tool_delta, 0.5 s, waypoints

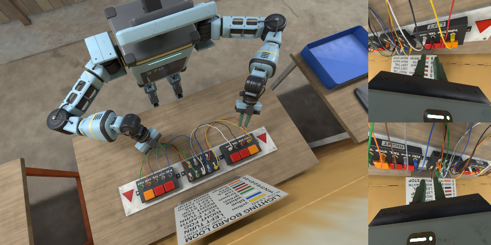R -108 821 134, 52 76 -40, 60 1 80, 20. L 295 833 275, -8 75 -65, 99 0 -12, 20. Base. Camera 1885, 0 95 32, 100 0 0

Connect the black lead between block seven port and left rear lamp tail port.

R555412446500499501500 L527516451500500500500
